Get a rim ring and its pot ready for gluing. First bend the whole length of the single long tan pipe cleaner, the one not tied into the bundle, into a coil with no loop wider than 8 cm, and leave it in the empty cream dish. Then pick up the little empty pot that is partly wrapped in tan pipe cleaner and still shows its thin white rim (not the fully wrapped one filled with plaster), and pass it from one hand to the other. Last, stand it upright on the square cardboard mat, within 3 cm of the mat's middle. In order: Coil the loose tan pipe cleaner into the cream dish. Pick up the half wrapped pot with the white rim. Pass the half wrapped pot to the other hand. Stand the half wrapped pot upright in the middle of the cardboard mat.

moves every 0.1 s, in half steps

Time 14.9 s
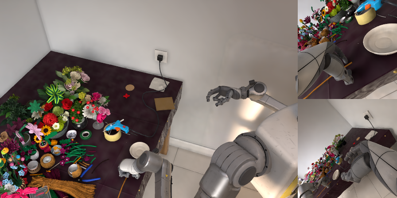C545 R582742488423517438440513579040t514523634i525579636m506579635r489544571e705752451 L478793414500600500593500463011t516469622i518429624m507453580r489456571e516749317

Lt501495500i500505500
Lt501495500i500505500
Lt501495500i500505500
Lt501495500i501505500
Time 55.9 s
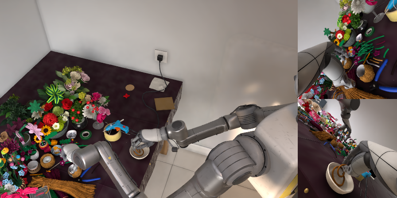C545 R486780444443582502418444489000t518544633i526559635m506557634r489546561e620739459 L412768416464593496552516416077t511496634i526402635m507402635r489457572e506752346

Rt499495501i500504500m500505501r500499506
Rt499492501i500505500m500507501r500497508
Rt499492501i500505500m500506501r500498507
Rt499496501
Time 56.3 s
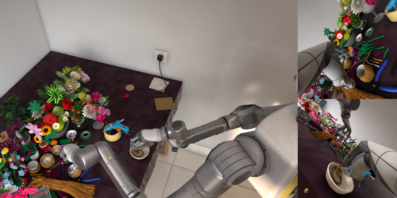C545 R486780444443582502418444489012t516536634i525564635m506565635r489543570e620739459 L412768416464593496552516416077t511496634i526402635m507402635r489457572e506752346

R503496498t500497500i500503500m500503500
R504494500
R509488499t500498500i500502500m500502500
R513480499
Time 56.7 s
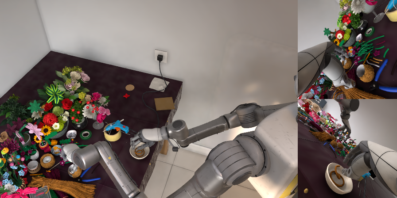C545 R487779444443582502418444489017t516534634i525567635m507567635r489543571e620739460 L412768416464593496552516416077t511496634i526402635m507402635r489457572e506752346

R518472499t500497500i500503500m500503500
R521464499e505468544
R520452498t499497500i500503500m500504500
R520438498t499496500i500504500m500504500
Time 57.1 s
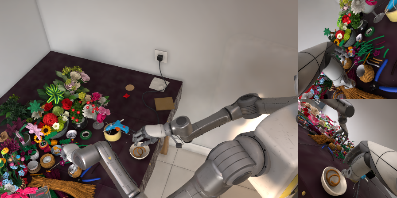C545 R490770444443582502418443489024t515531634i525570635m507571635r489543571e622732469 L412768416464593496552516416077t511496634i526402635m507402635r489457572e506752346

R520438498
R515450498t499496500i500504500m500503500
R511468498
R506484499
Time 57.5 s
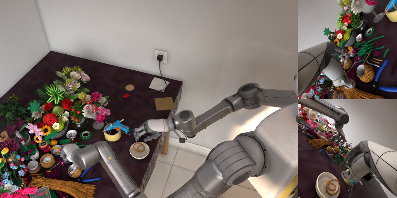C545 R493761444443582502418444489032t515527634i525575635m507574635r489543571e623724478 L412768416464593496552516416077t511496634i526402635m507402635r489457572e506752346

hold
hold
hold
hold
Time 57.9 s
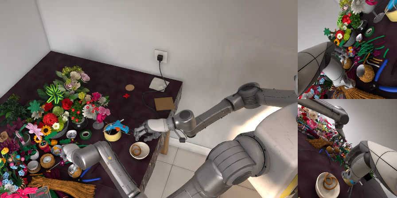C545 R493761444443582502418444489032t515526634i525575635m507575635r489543571e623723478 L412768416464593496552516416077t511496634i526402635m507402635r489457572e506752346

hold
hold
hold
R517490513491504501500t500499500i500501500m500502500 L508516498
R535482528480508502500t500498500i500502500e538510517 L512538497t500499500i500501500m500501500
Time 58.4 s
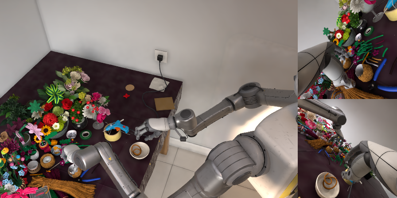C545 R495760446443582500418443493033t515526634i525576635m507576635r489543571e624723479 L412771416464593496552516416077t511496634i526402635m507402635r489457572e507752346

R558472547468516505500t499496500i500504500m500504500e568520524 L514554496t500497500i500503500m500502500r500500499
R575466560460520507500t500498500i500502500m500502500e589528524 L513560499t500492500i500505500m500504500r500500497
R584464566456522508500t499496500i500504500m500504500 L508556498t500498500i500502500m500502500r501500500
R585464568455524506500t500498500i500501500m500502500 L505546497t500498500i500502500m500502500r500500501
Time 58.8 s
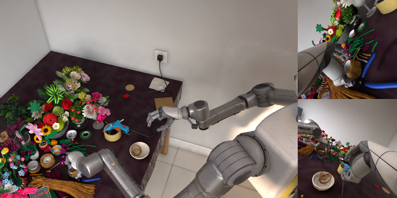C545 R510753458438577485422441522041t514522634i525580635m507580635r489543571e642728484 L414783416464593496552516416069t512491634i525406635m507405635r490457570e512755346

R584464566455524506500t499495500i500504500m500505500 L503530498t500494500i500505500m500505500r500500499
R584464566453524507500t500498500i500501500m500501500 L502516499t500498500i500504500m500503500r500500501
R587464567453524507500t499496500i500504500m500504500e596514501 L503504501t501496500i500505500m500505500r500500501
R587464567455524506500t500499500i500502500m500501500e592504501 Lt501495500i500506500m500506500
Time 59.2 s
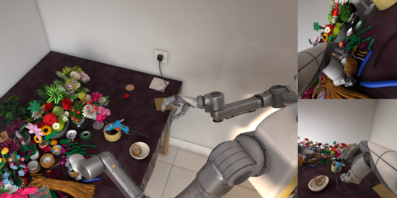C545 R528745472431567472431451554049t513518634i525583635m507584635r489543571e664732485 L414787416464593496552516416060t512487634i525412635m507411635r490457571e513756346

R586464565455524506500t499496500i500505500m500504500e590502498 Lt501492500i500509500m500509500
R586464565453524507500t500499500i500501500m500501500e587500494 Lt500501500i500506500
R586464565453524507500t499496500i500504500m500504500 Lt500495499i500501500m500501499r500500499
R586466565455522506500t500499500i500501500m500501500 Lt501488499i499502500m500502499r500500497
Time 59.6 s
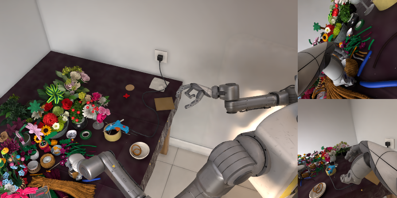C545 R545737486423552464445472578055t513515634i526587635m507587635r489543571e683732484 L414787416464593496552516416056t512487634i526415635m507414635r489456571e513756346

R585466564456522508500t499496500i500504501m500504500 Lt501482498i499503500m500503499
R581466561457522507500t500499500i500501501m500501500 Lt501485498i499506499m500505499r500500497
R564472548465518504500t499496500i500504500m500504500e555480495 Lt501485498i500509499m500509498r500500497
R542482531477512504500t499493500i500506500m500506500e534484498 Lt501486499r500500497
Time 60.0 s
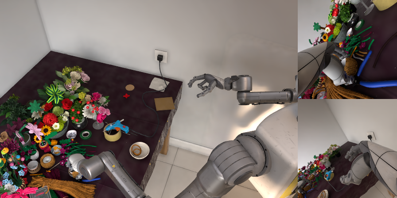C545 R560730497416539463457493590062t512512634i526590636m507590635r489543571e698729482 L414787416464593496552516416053t513484634i526415635m507414635r489456567e513756346

R521492515489506502500t499491500i500509500m500509500 Lt500486498r500500497
R508496505i500506500 Lt501486498m500508499r500499497
Lt501485498r500499497
Lt501485498r500499497
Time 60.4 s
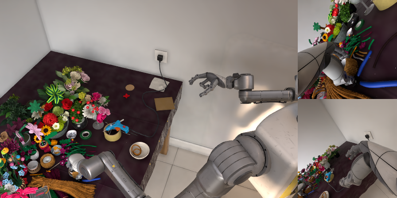C545 R561729498415537463459496591077t511504634i526598636m507598635r489543571e701727482 L414787416464593496552516416053t513484634i526415635m507414635r489455563e513756346

Lt501485498
L502490499t501485498r500499498
L502482499t501485498
L503466498t501485498r499498499
